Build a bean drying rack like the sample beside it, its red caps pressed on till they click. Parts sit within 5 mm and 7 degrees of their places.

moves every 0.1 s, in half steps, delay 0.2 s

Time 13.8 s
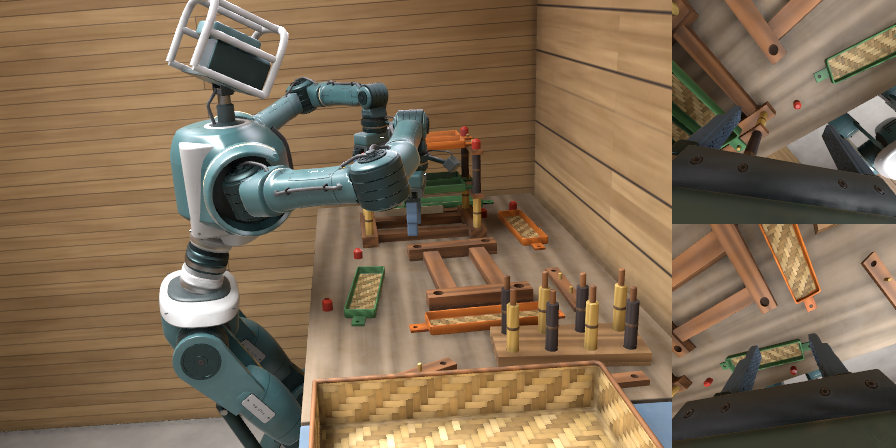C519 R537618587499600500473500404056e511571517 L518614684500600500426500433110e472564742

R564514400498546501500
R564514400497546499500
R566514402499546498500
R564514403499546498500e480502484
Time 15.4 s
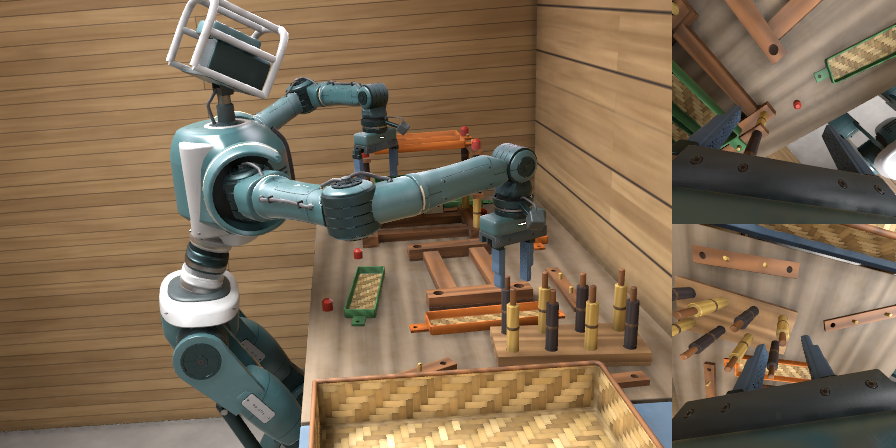C519 R571626535499600499410499457046e502577507 L518614684499600500426500433110e472564742

R502568503
R501578502
R501564502
R500540500
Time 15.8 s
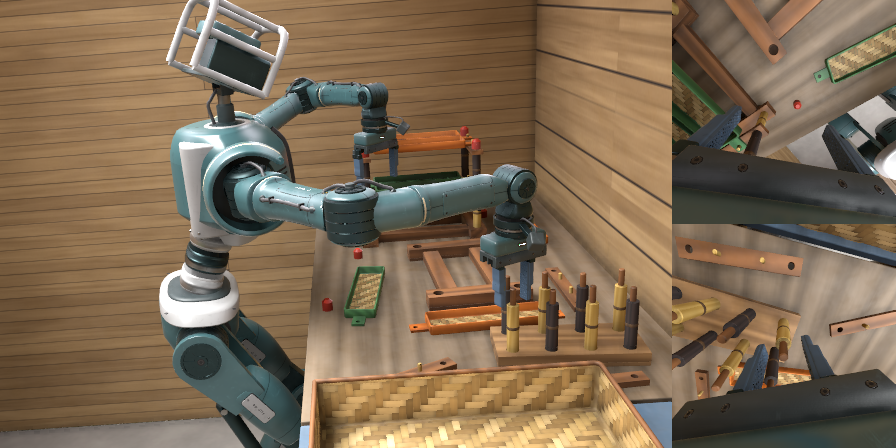C519 R571640536499600499410499457046e502581507 L518614684499600500426500433110e472564742

R500518500
hold
hold
hold
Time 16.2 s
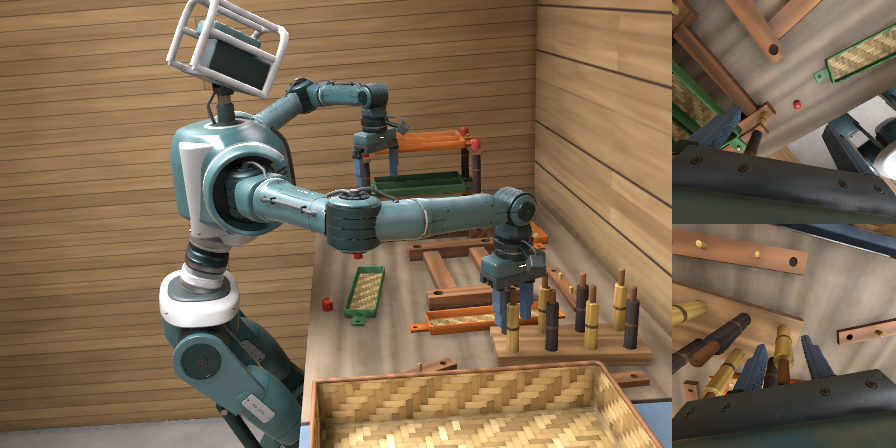C519 R571645536499600499410499457046e502583507 L518614684499600500426500433110e472564742

hold
R500500500500500500460
R500500500500500500460
R500500500500500500460
R500500500500500500465
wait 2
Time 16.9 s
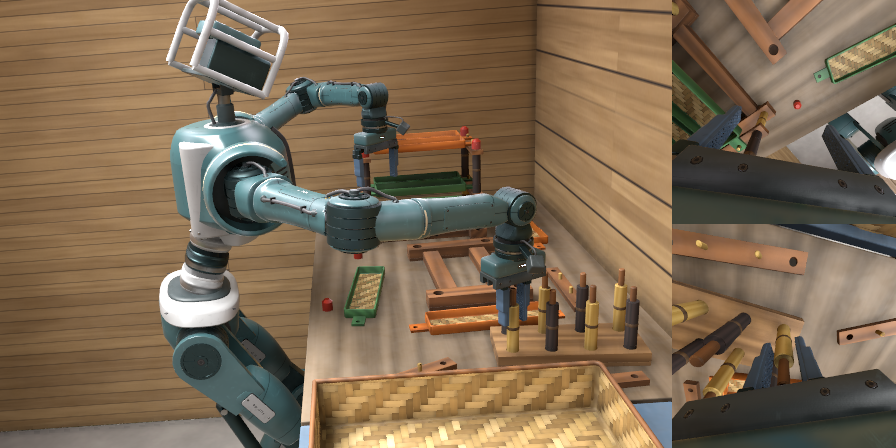C519 R571645536499600499410499457025e502583507 L518614684499600500426500433110e472564742

R500496500
R500480500
R499460503
R490450511500494500500
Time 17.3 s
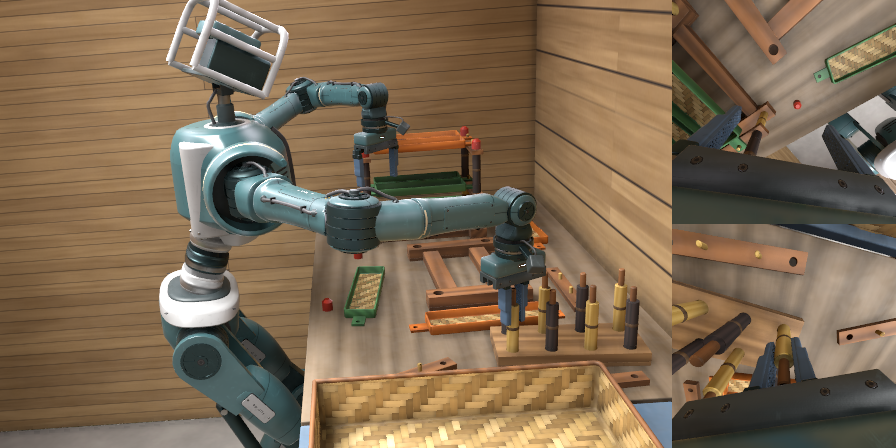C519 R571645536499600499410499457021e502582507 L518614684499600500426500433110e472564742

R477450524500488500500e489480493
R463468554500476500500
R452488585500466500500
R455500604499460503500
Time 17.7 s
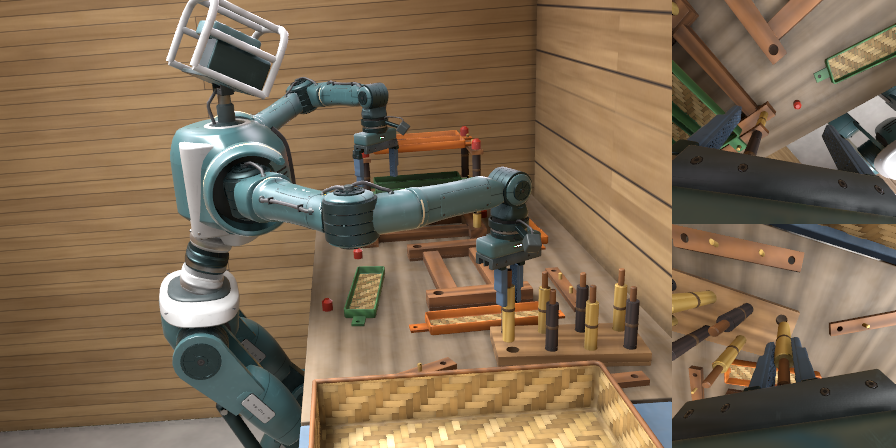C519 R568634540500600499413500451021e500579506 L518614684499600500426500433110e472564742

R465502612501456502500
R470504616501454502500
R468504617500456500500e544488543
R464504615500456500500
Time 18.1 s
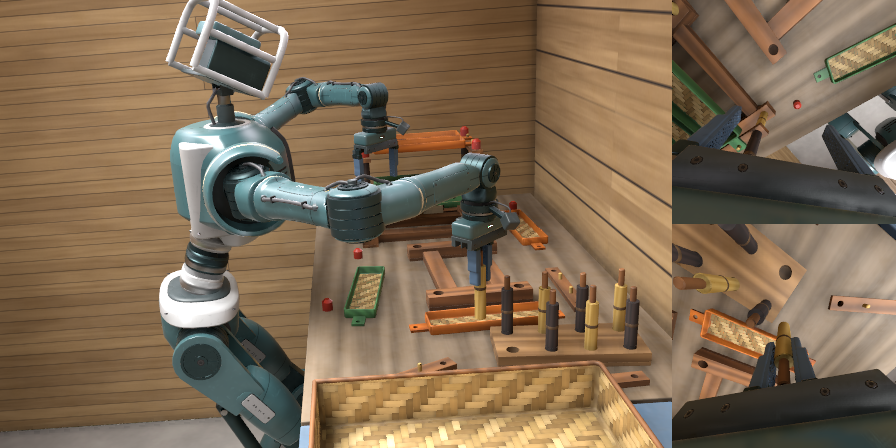C519 R559634563500600499433499426021e507579511 L518614684499600500426500433110e472564742

R461502610500456500500
R461502603503458501500
R465502591503464501500
R472502565501474502500
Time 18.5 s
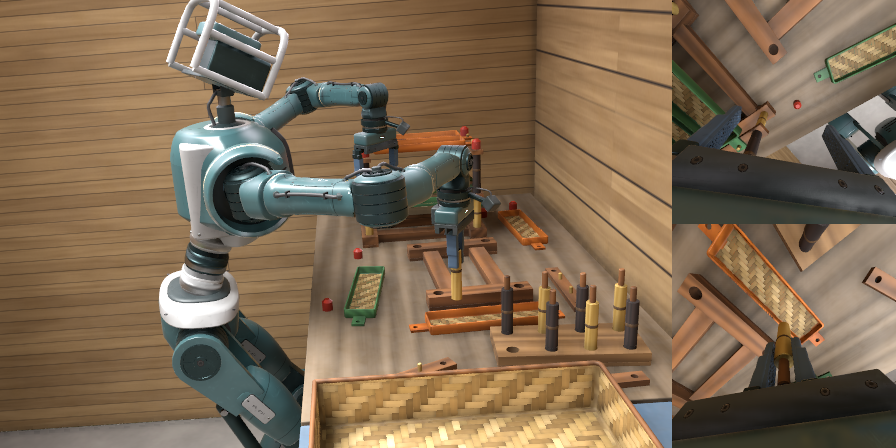C519 R550635588500600498462499408021e517577523 L518614684499600500426500433110e472564742

R484502541500484500500
R493500519500492500500
R498500504
R500500500
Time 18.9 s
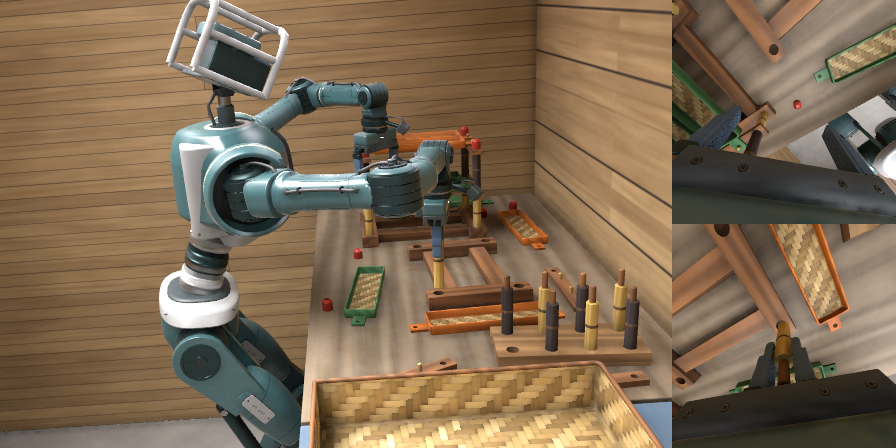C519 R545635600500600499478499402021e521577530 L518614684499600500426500433110e472564742

hold
R500502500
R502512499502500499500
R502522499
R500522500
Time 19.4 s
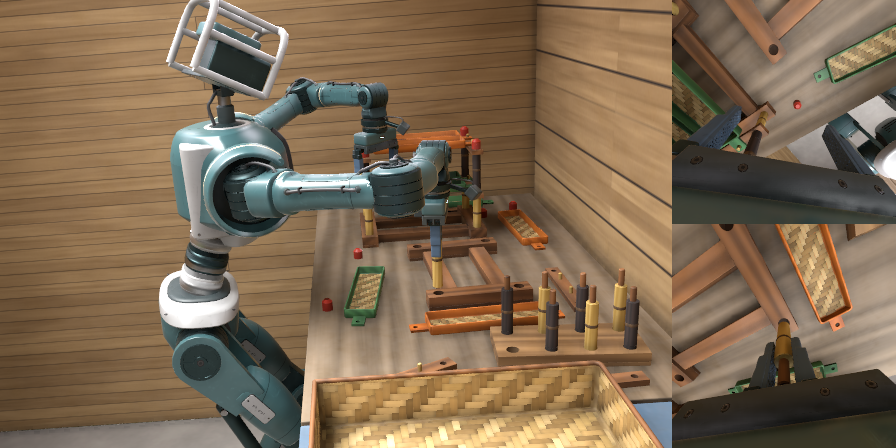C519 R545636601500600499479499402021e521577530 L518614684499600500426500433110e472564742

R500518500
R500518500
R499522498
R500524500
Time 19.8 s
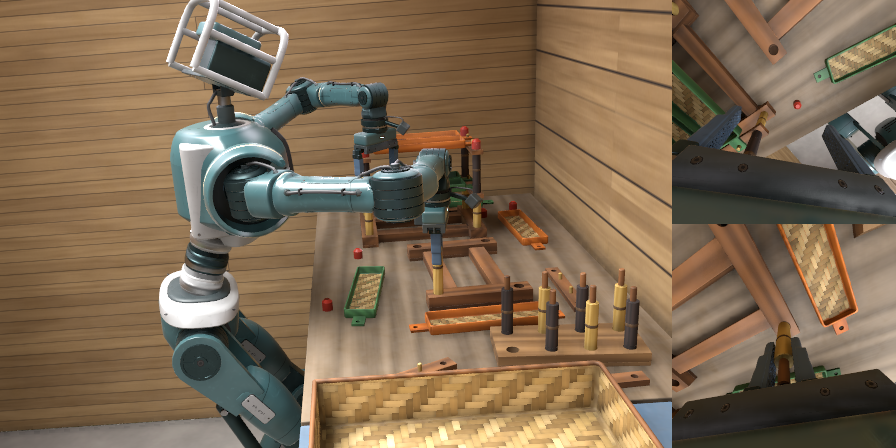C519 R545641601500600500479500402021e521579530 L518614684499600500426500433110e472564742

R500522500
R500514500e501498502
hold
hold
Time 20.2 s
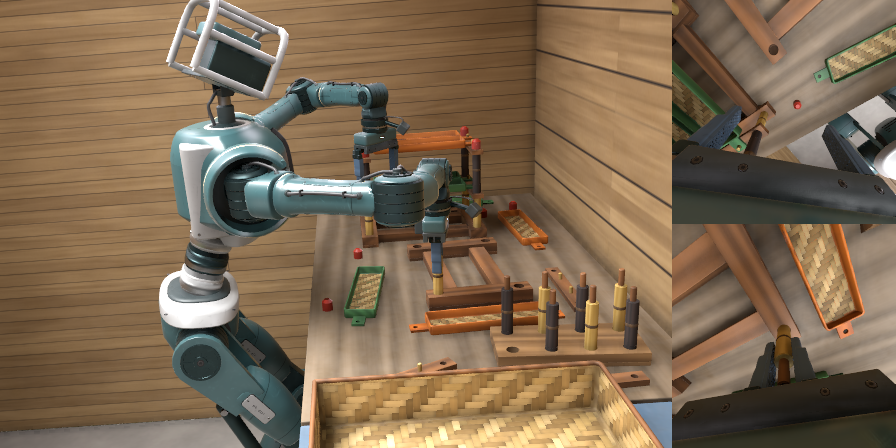C519 R545645601500600500479500402021e522581530 L518614684499600500426500433110e472564742

hold
R500500500500500500515
hold
hold
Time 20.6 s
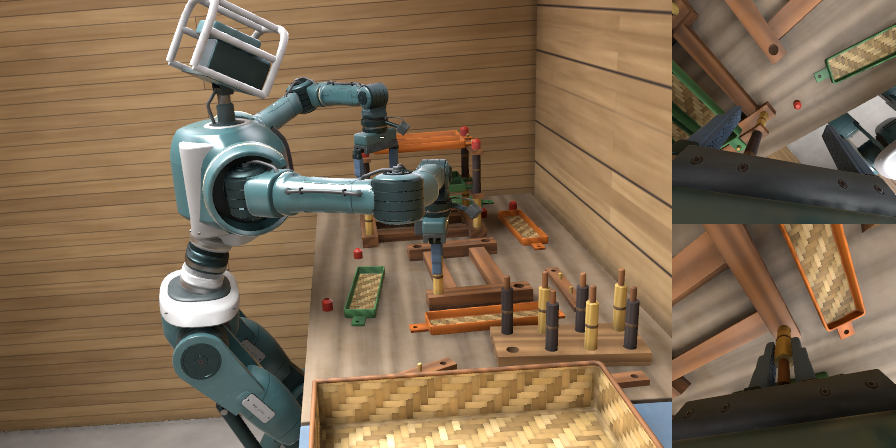C519 R545645601500600500479500402026e522580530 L518614684499600500426500433110e472564742

hold
R500496500
R500478500
R500452500500500500510
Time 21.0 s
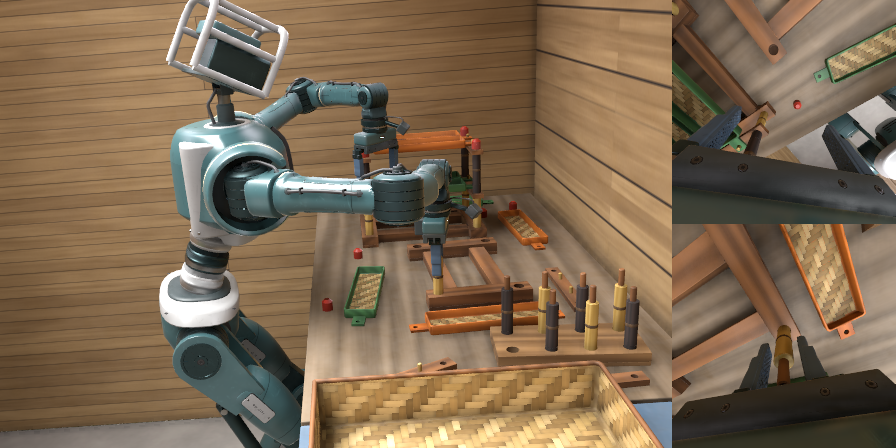C519 R545645601500600500479500402036e522580530 L518614684499600500426500433110e472564742

R500426500
R502412496500502500500
R517426482500510500500
R536454460498520501500
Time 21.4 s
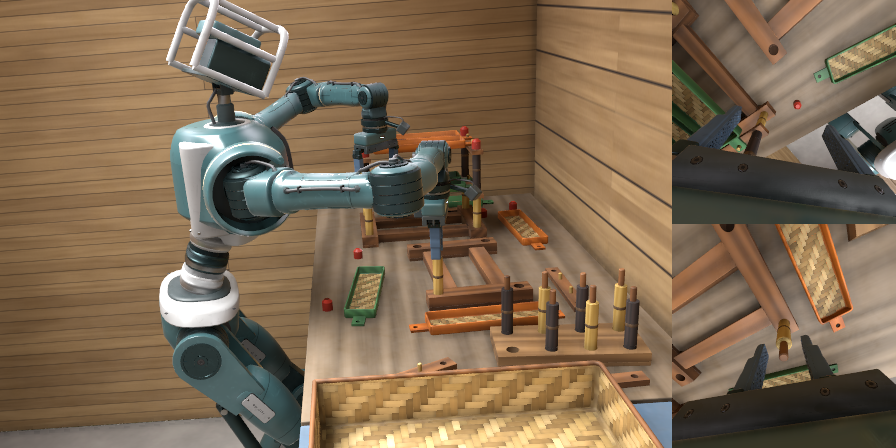C519 R545630600500600500479500402046e521575529 L518614684499600500426500433110e472564742

R560480434498534501500
R579496415500546500500
R587504405500552500500e480500472
R587506402500552500500
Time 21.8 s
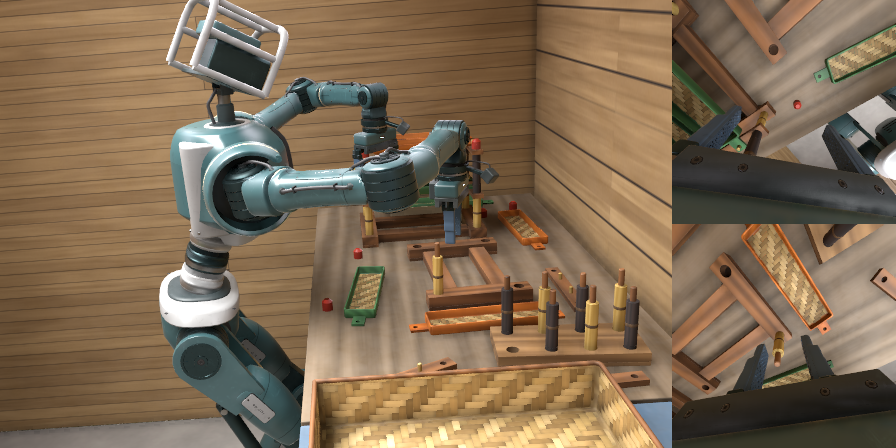C519 R558624587500600500455500410046e517574524 L518614684499600500426500433110e472564742

R588504404499550498500
R587506405499550498500
R583504410499548498500
R575504420499544498500
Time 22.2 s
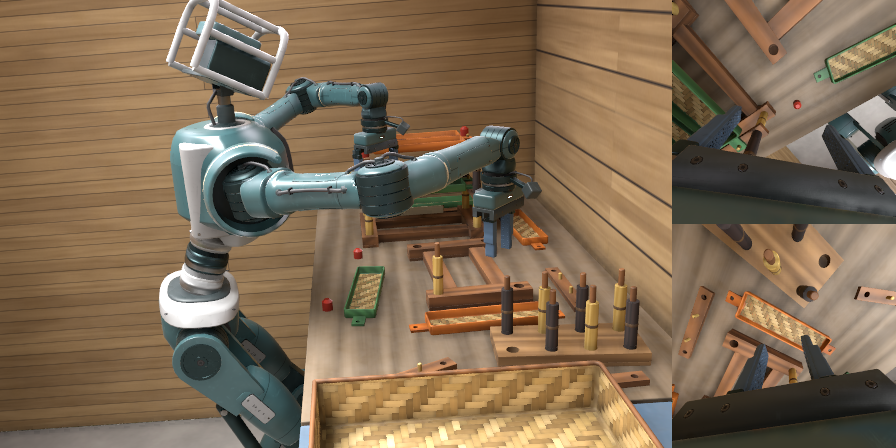C519 R577625566499600500424499434046e516574522 L518614684499600500426500433110e472564742

R555504441499532498500
R535502466499520498500
R518500484
hold
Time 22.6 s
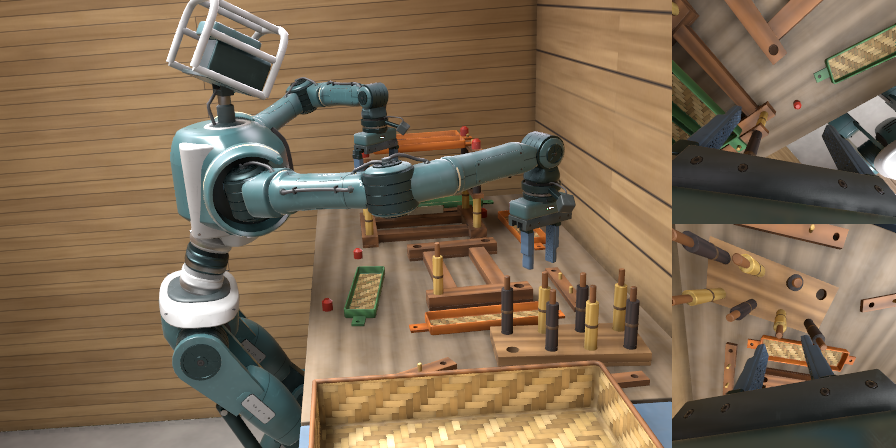C519 R589626552500600500410500456046e519575527 L518614684500600500426500433110e472564742

R500500500500500500500
hold
R501502502
R501514502
R500530500
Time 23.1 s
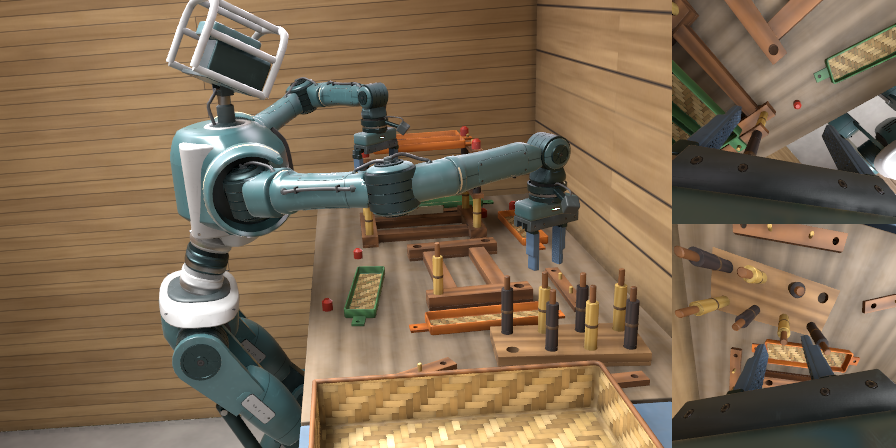C519 R590626552500600500410500457046e519575527 L518614684499600500426500433110e472564742

R500550500
R500564500
R500564500
R500552500
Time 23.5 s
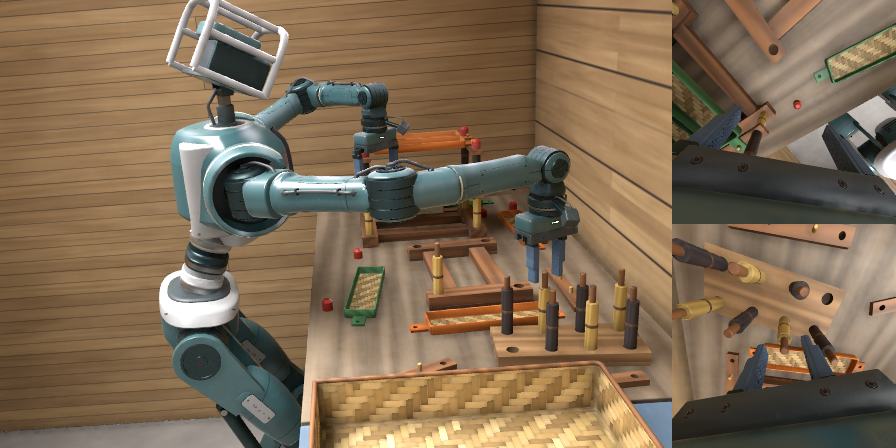C519 R590636552500600500410500456046e519579527 L518614684499600500426500433110e472564742

R500536500
R500524500
R500512500
hold
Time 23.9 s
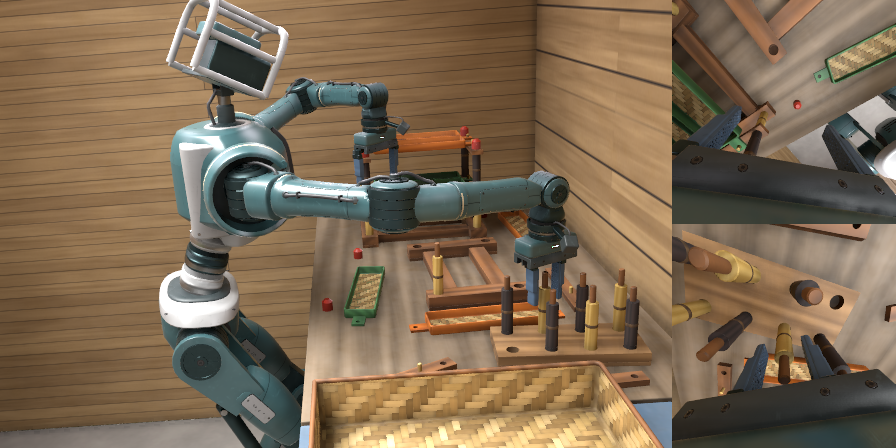C519 R590645552500600500410500456046e520583527 L518614684499600500426500433110e472564742

hold
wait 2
R500500500500500500460
R500500500500500500460
R500500500500500500461
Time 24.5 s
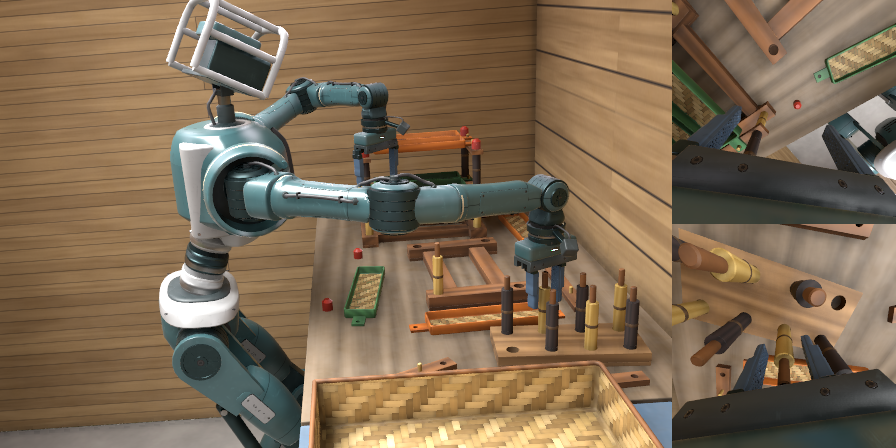C519 R590645552500600500410500456039e520583527 L518614684499600500426500433110e472564742

hold
hold
hold
R500488500
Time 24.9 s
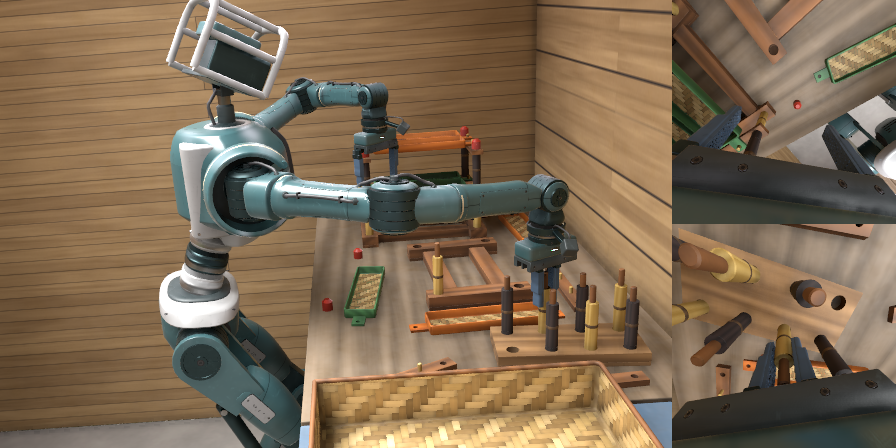C519 R590645552500600500410500456021e520583527 L518614684499600500426500433110e472564742

R500466500
R500450512500498500500
R500448533498494501500e508470516
R501462568498486501500
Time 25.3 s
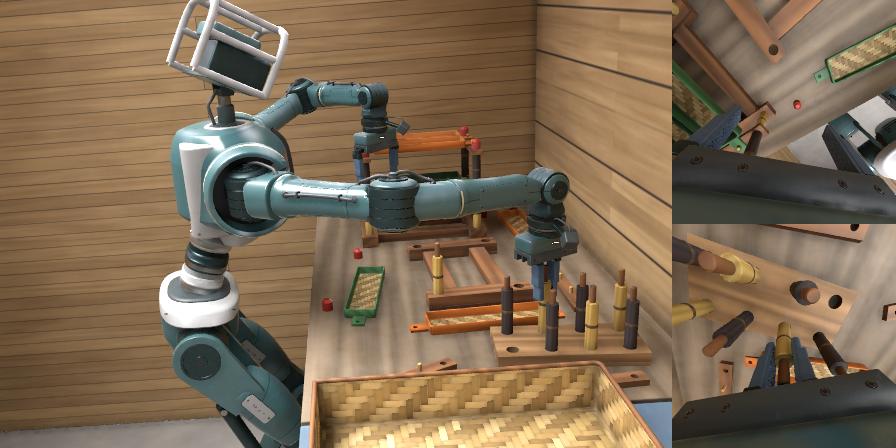C519 R590639553500600500410500456021e520581527 L518614684499600500426500433110e472564742

R501482603500478500500
R501500625500472500500
R500504630500472500500
R501504625500474500500
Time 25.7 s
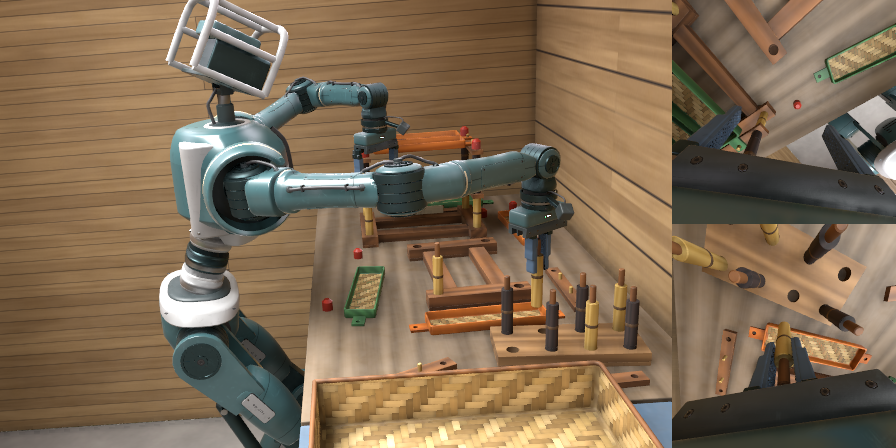C519 R590634573500600499418499443021e525578537 L518614684499600500426500433110e472564742

R501506618502474499500
R500506597502478499500
R500502567500486500500
R501500535500492500500
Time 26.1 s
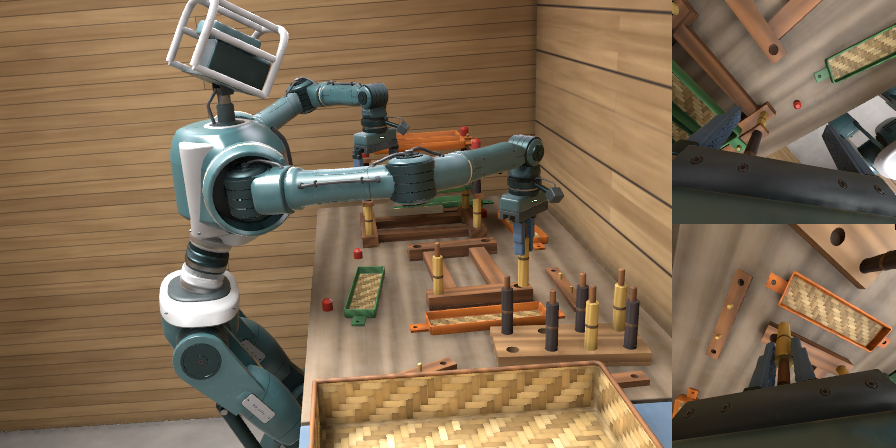C519 R590635597500600499429499429021e529578550 L518614684499600500426500433110e472564742

R501500513
hold
hold
hold
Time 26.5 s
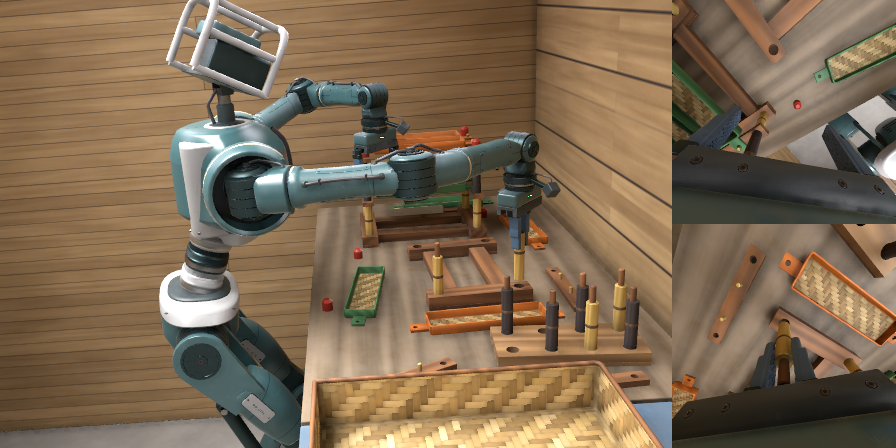C519 R590635603500600499433499426021e531579558 L518614684499600500426500433110e472564742

hold
R499500498
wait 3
R500512500
R500522500
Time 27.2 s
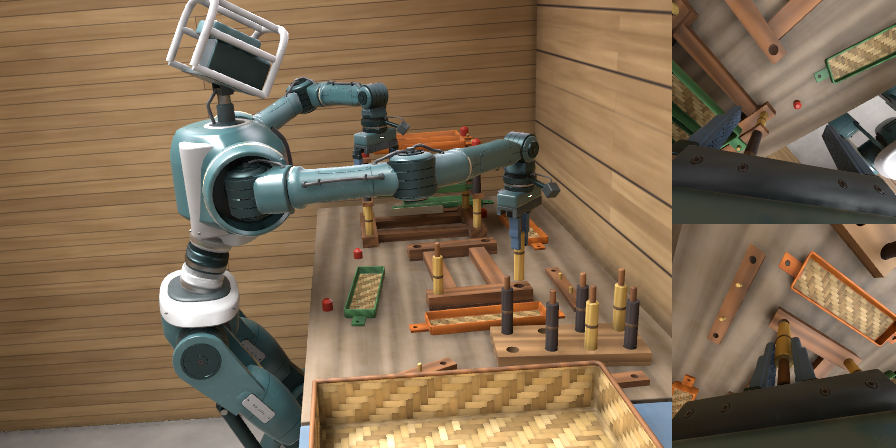C519 R590635603500600499433499426021e531579558 L518614684499600500426500433110e472564742

R500524500
R500518500
R500518500
R500522500
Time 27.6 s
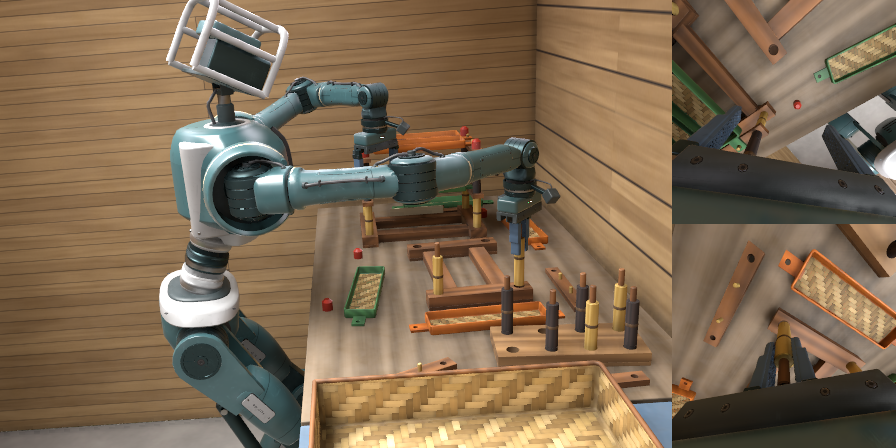C519 R590639603500600499433499426021e531581558 L518614684499600500426500433110e472564742

R500524500
R500522500
R500512500
R500504500
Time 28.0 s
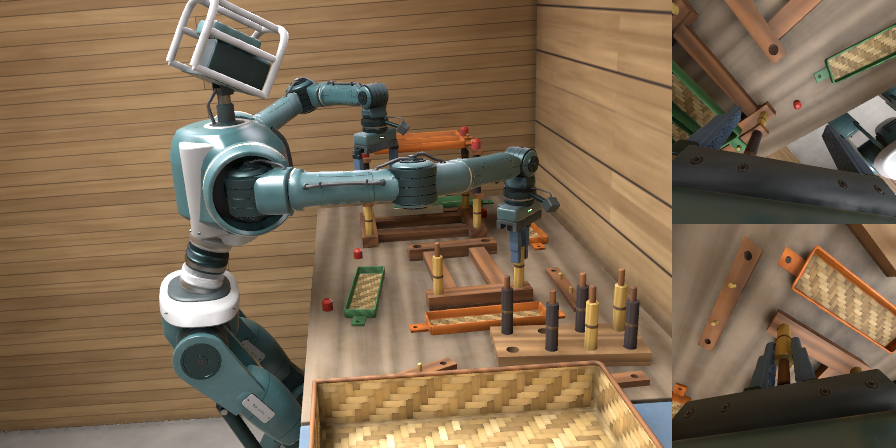C519 R590644603500600499433499426021e531583558 L518614684499600500426500433110e472564742

hold
hold
R500500500502500499515
hold
R500500500500500500500
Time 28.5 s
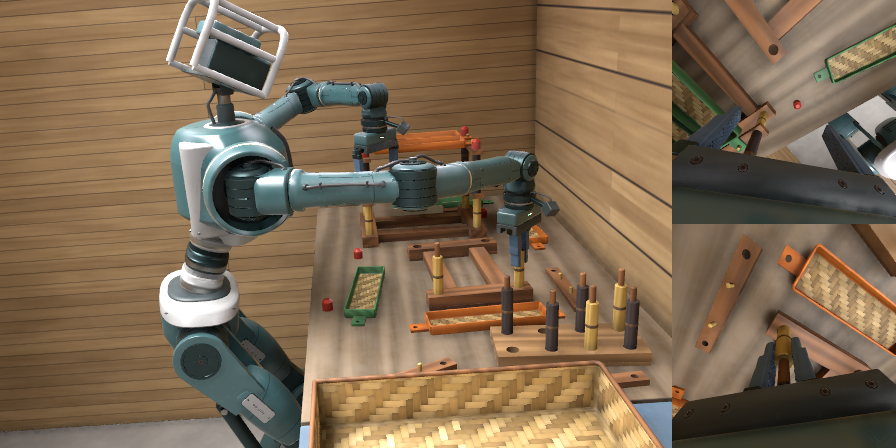C519 R590645603500600499433499426021e531584558 L518614684499600500426500433110e472564742

hold
R500490500
R500470500
R500444500
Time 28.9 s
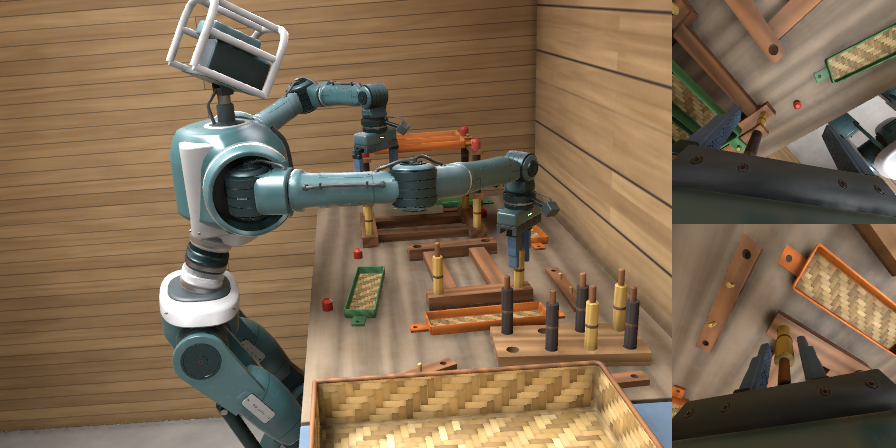C519 R590645603500600499433500426036e531583558 L518614684499600500426500433110e472564742

R500420500
R502420492500500500510
R505438478497498499500
R513462449495494496500
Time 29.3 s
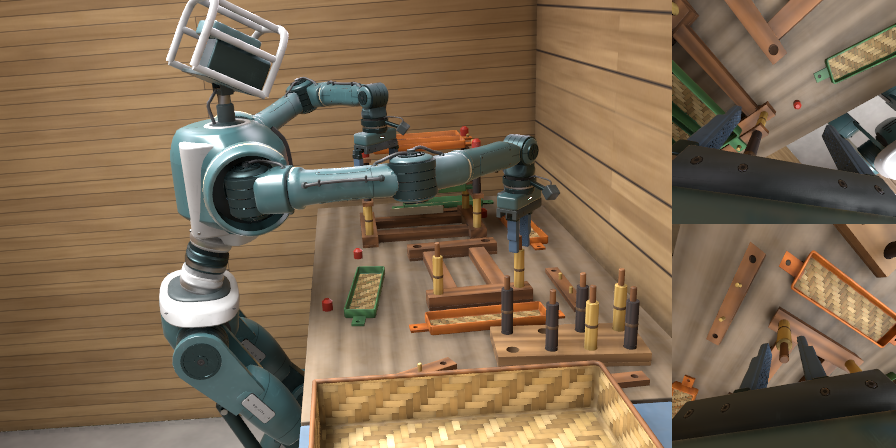C519 R590631603501600499433500426036e530576557 L518614684499600500426500433110e472564742

R521484413493490493500
R526498389492488491500
R528502380493488488500
R528502380493488488500e479494437
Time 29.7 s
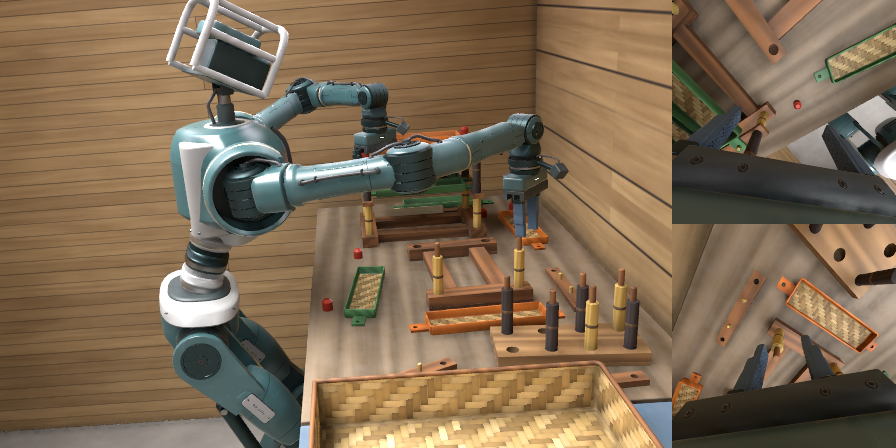C519 R594624589505600495437499422046e528574548 L518614684499600500426500433110e472564742

R528502380491488489500
R528502380490488488500
R531504381491486486500
R530504386493488488500
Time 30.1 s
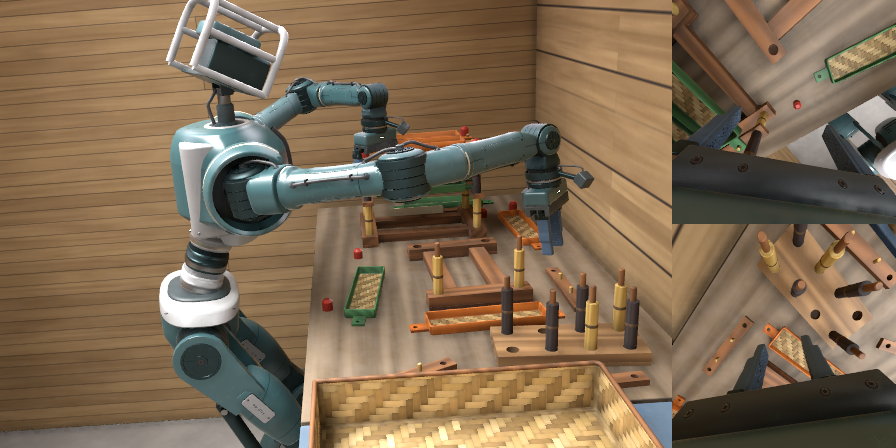C519 R600625562514599490445499416046e523573535 L518614684499600500426500433110e472564742

R525502397494490490500
R519500417495490492500
R514502444496494493500
R508502469497498495500
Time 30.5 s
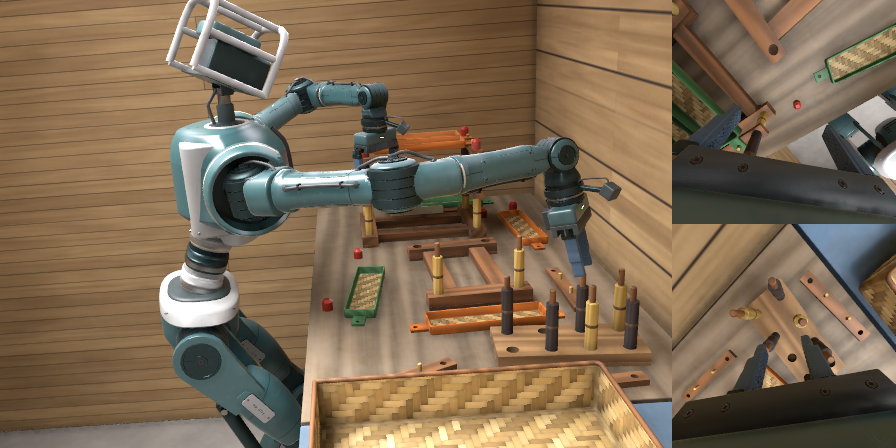C519 R606625538523596487453499412046e520575528 L518614684499600500426500433110e472564742

hold
hold
hold
hold
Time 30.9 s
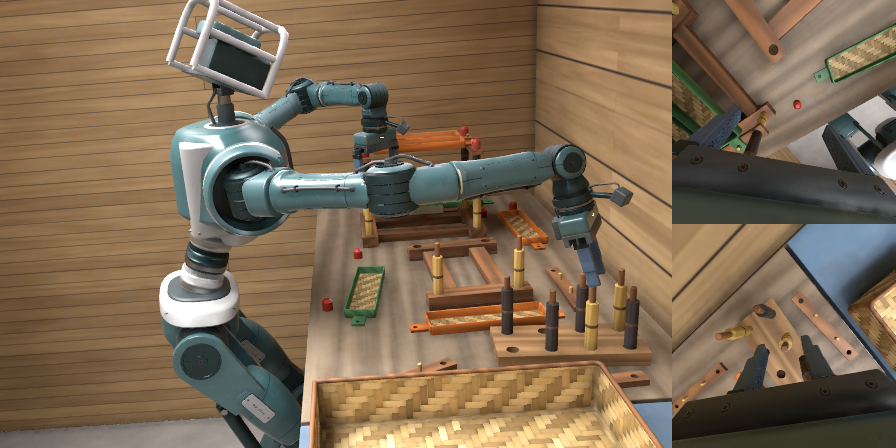C519 R607626532526595486455499411046e519576527 L518614684499600500426500433110e472564742

hold
hold
hold
R501500502
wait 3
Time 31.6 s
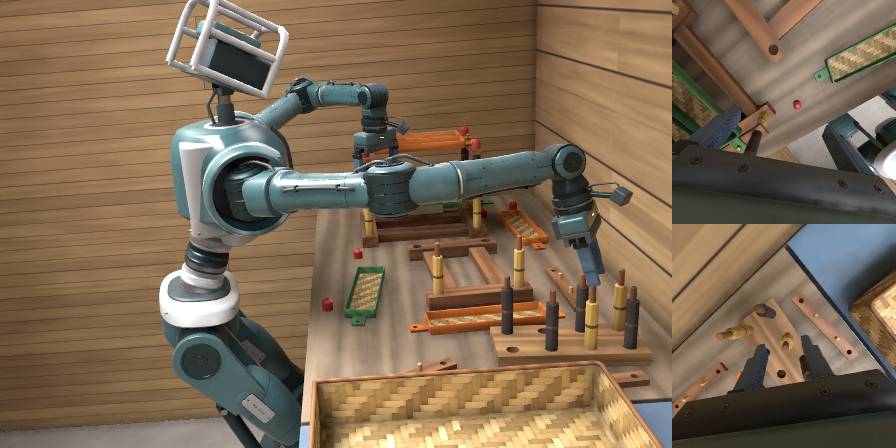C519 R608626532526595486455499411046e519576527 L518614684499600500426500433110e472564742

R500524500
R498550501
R499570498
R500576500
R501562502
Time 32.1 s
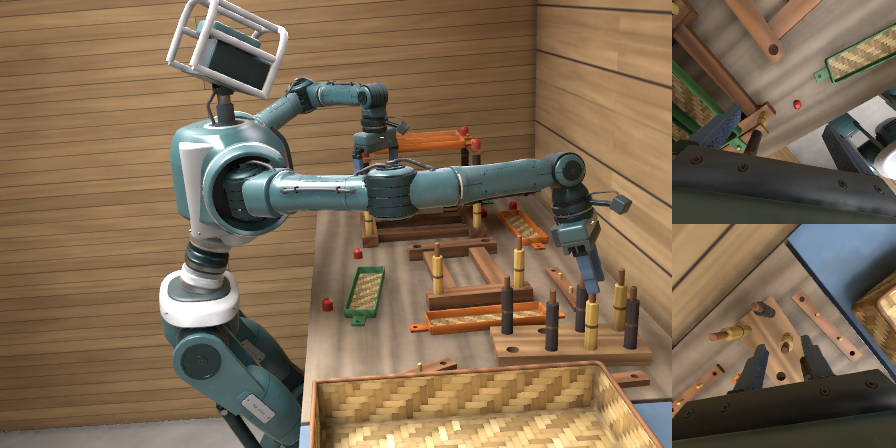C519 R607633532526596486455499411046e519580526 L518614684499600500426500433110e472564742

R501540502
R500520500
hold
hold
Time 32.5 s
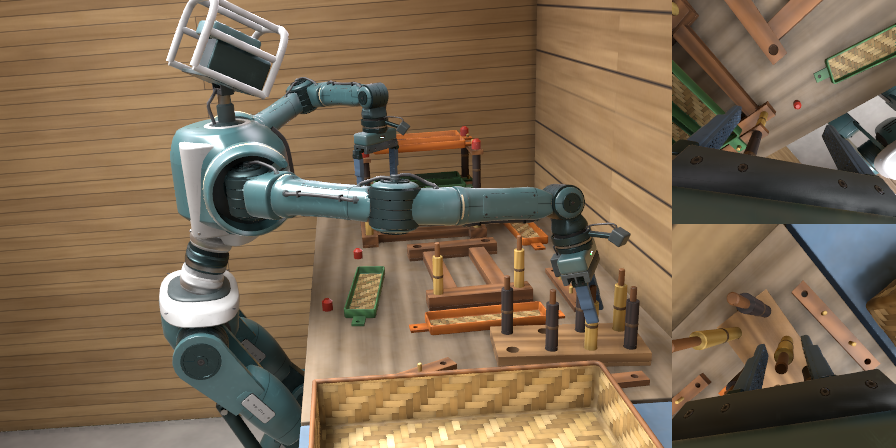C519 R607645533526596486455499411046e520584527 L518614684499600500426500433110e472564742

hold
hold
R500498500500498500460
R500498500500498500460
R500500500500500500460
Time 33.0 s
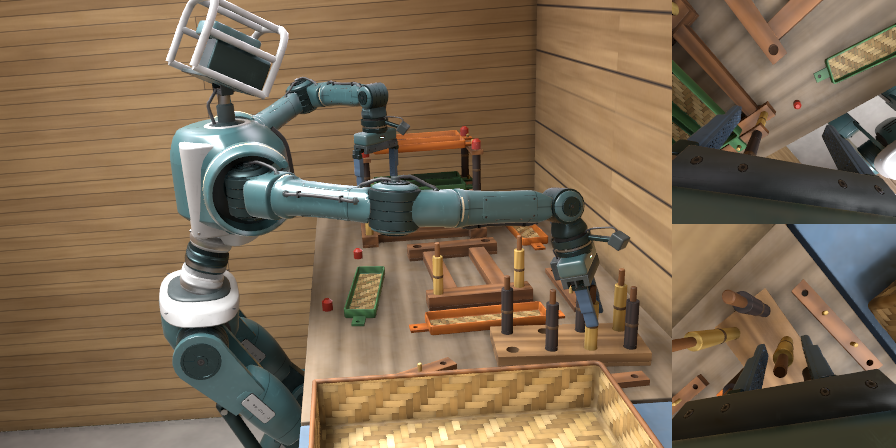C519 R607645532526596486455499411041e520584527 L518614684499600500426500433110e472564742

hold
hold
hold
R498498501 L497498499
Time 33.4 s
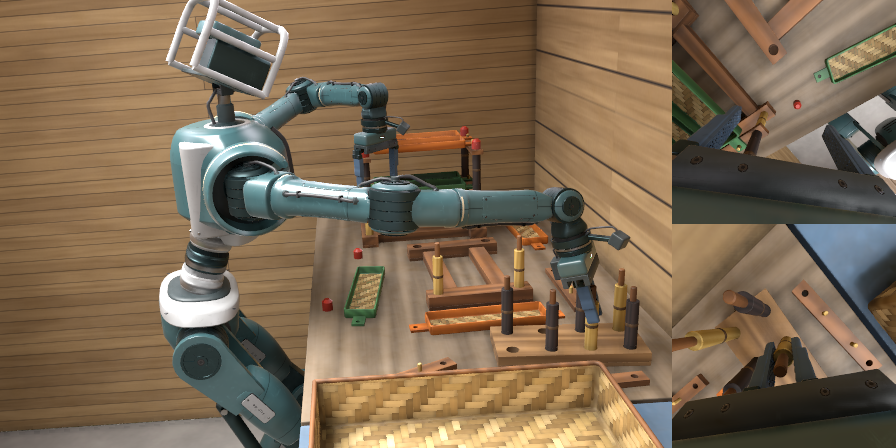C519 R607645532526595486455499411021e520584527 L518614684499600500426500433110e472564742

R498482501 L485488498
R498462501 L468476499
R493442507500496500500 L450462499
R481436519500488500500 L438452496
R458452546500474500500 L448460497
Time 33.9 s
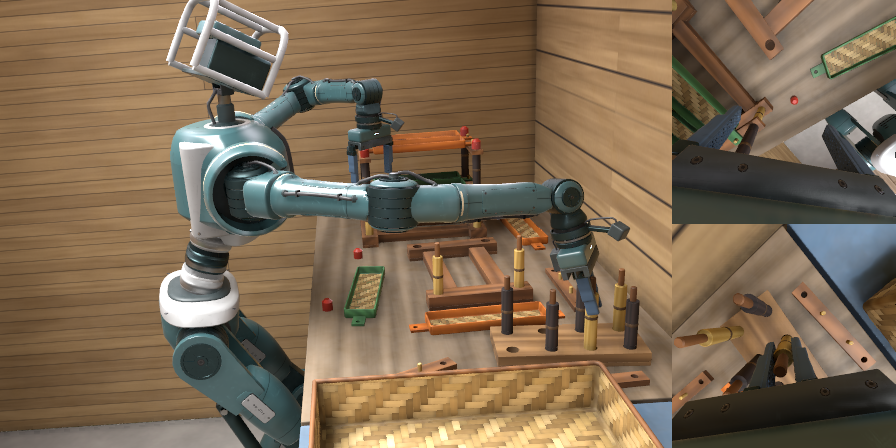C519 R607637533526595486456499410021e519581525 L511609684500600500426500433110e468562744

R434474568501460502500e459482450 L466474498
R423486580501454502500e458486453 L483488499
R419490585501452502500
R419494585501452502500
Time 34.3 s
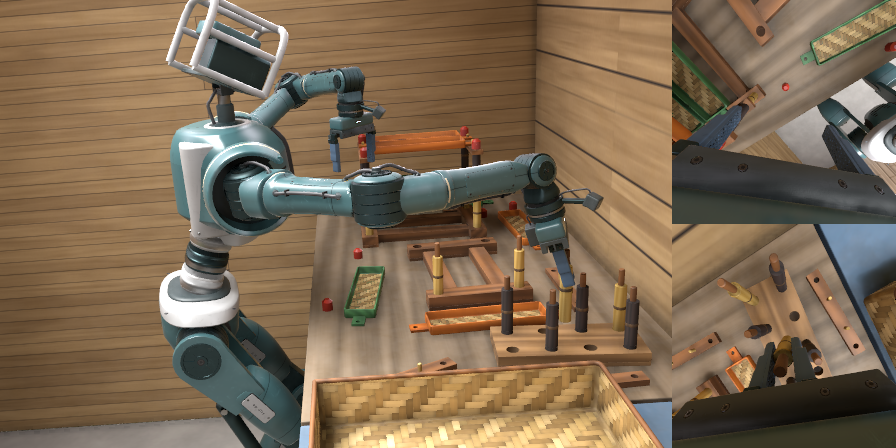C519 R596630544529595493477499403021e513577518 L503603683500600500426500433110e464560745

R420494584501452502500
R426494578501456502500
R436494567501462502500
R453496549501472502500
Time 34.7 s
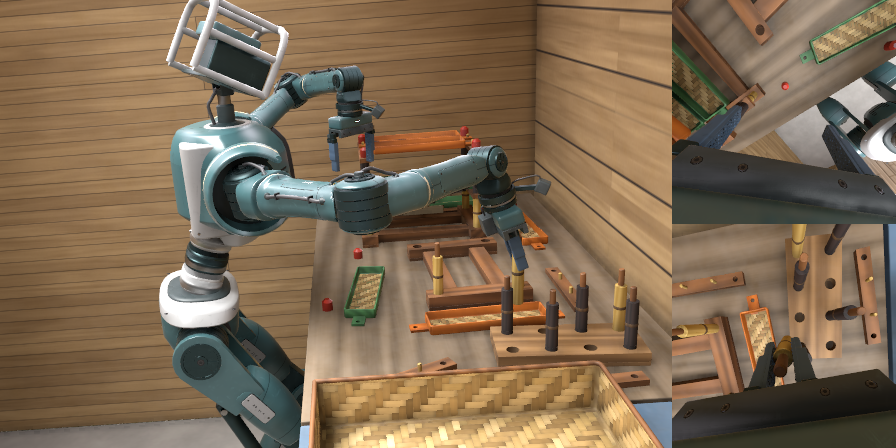C519 R577628564529596504517499401021e506577511 L503602683500600500426500433110e464560745

R472498530500482500500
R486500516
hold
R500500500
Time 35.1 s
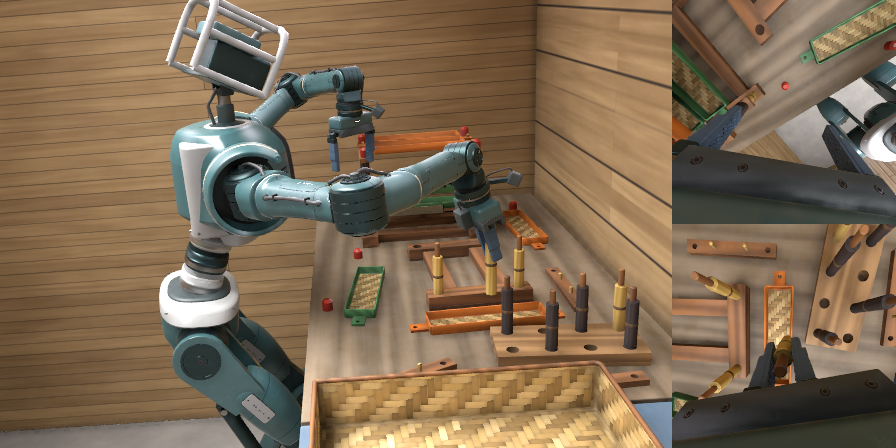C519 R569628572528596509531499405021e505577510 L503603683500600500426500433110e464560745

hold
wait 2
B499500502
B498499509
B496498519
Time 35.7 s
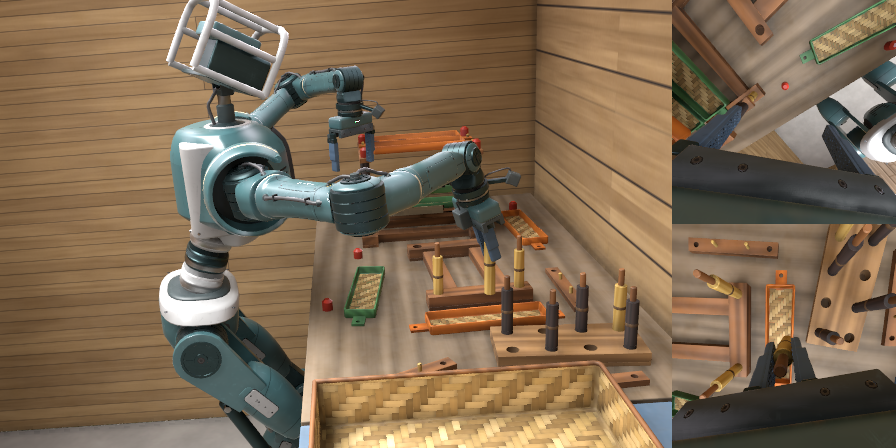C519 R569628572528596509531500405021e505577510 L503603683499600500426500433110e464560745

B494497530
B492496540
B491495548
B489494555
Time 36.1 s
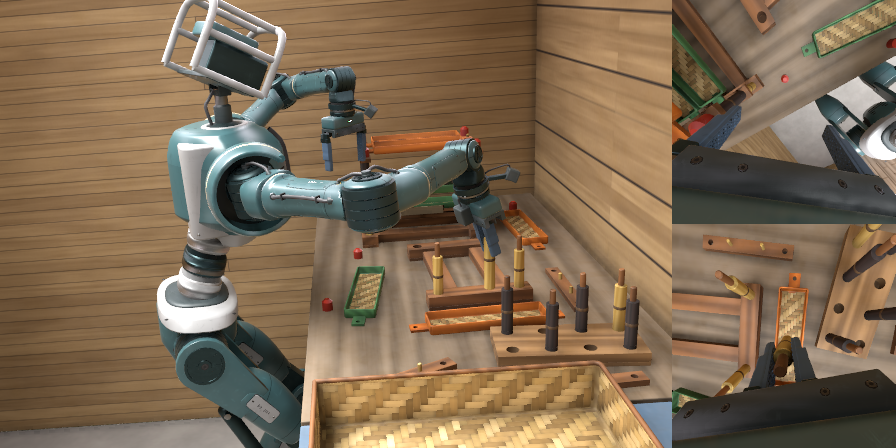C519 R571628583527596511539500408021e512577515 L495603688499600500432500427110e451560746

B488493562
B487492568
B486492573
B485492576
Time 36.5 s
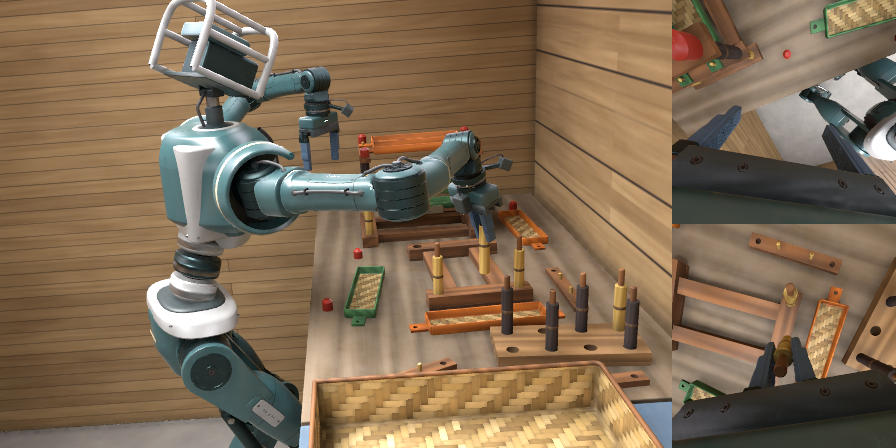C519 R571628606524596516556500417021e526577528 L477603695500600500447500415110e423560744

B485492578
B485491578
B486491577
B486492574
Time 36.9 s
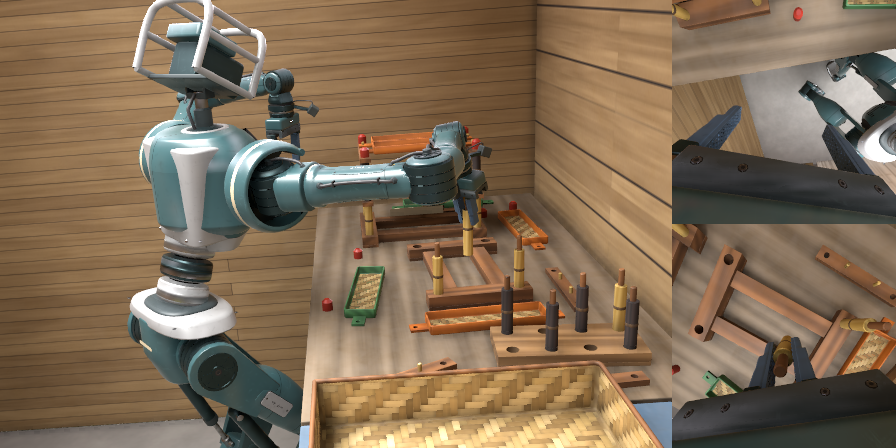C519 R565628635520596521574499433021e540577549 L453603699500600500469500405110e388560733

B487493571
B487493566
B488493560
B490494553
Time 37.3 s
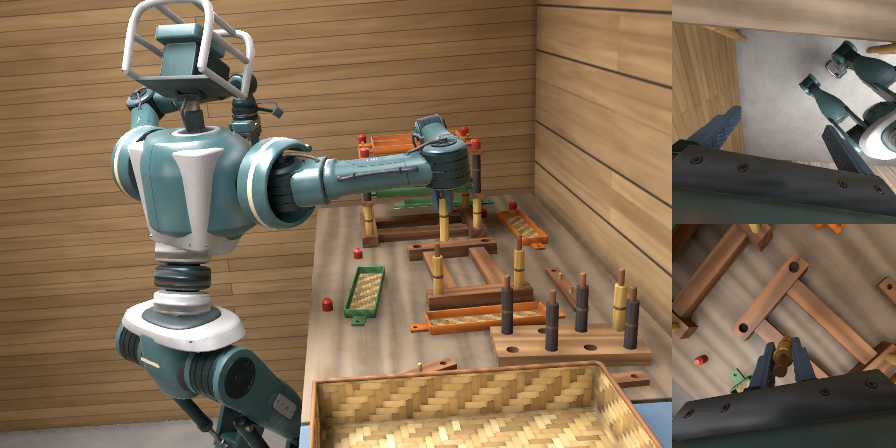C519 R554628659515596525587499451021e548577570 L430603697500600500490500400110e359560717

B492495545
B493497536
B495498526
B497498516
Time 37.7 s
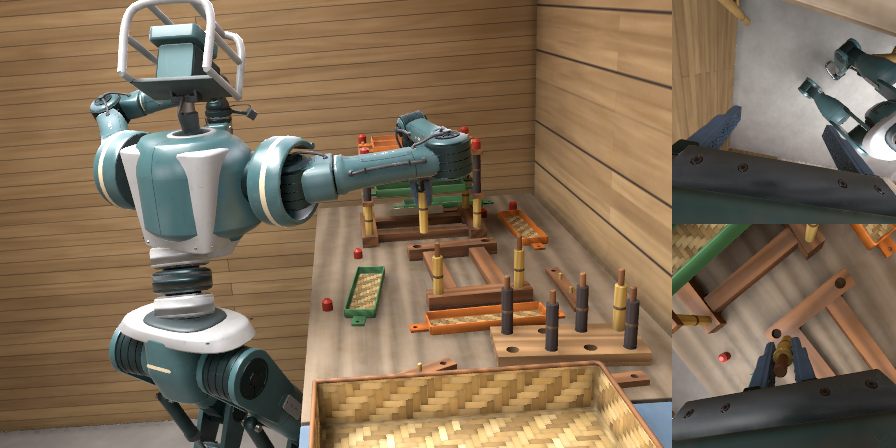C519 R544628674511596527593499464021e551577585 L416603693500600500505500400110e343560702

hold
hold
hold
hold
